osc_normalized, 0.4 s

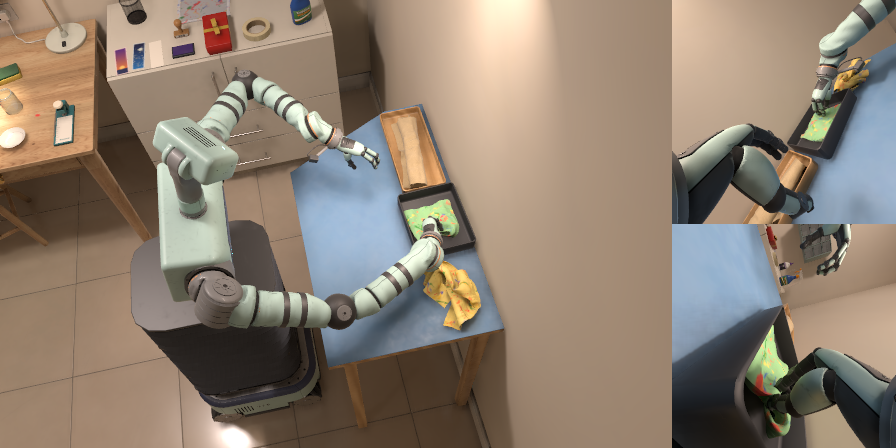R 690 -15 29, 50 24 -83, 0 96 28, 0, tips 12 29 106, 17 43 106, 3 41 106. L 517 198 133, 31 -14 -94, -85 40 -34, 58, tips 13 -4 104, 18 -74 105, 3 -74 105. Base. Camera 353 -902 1616, 2 53 -85, 98 -19 -9

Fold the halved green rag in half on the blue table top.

[-0.003, 0.098, 0.003, 0.000, 0.000, 0.000, 1.00, 0.000, 0.000, 0.000, 0.000, 0.000, 0.000, 0.000, 0.000, 0.000, 0.000, 0.000, 0.000, 0.000, 0.000, 0.000, -0.43, 0.000, 0.000, 0.000, 0.000, 0.000, 0.000, 0.000, 0.000, 0.000, 0.000, 0.000, 0.000]
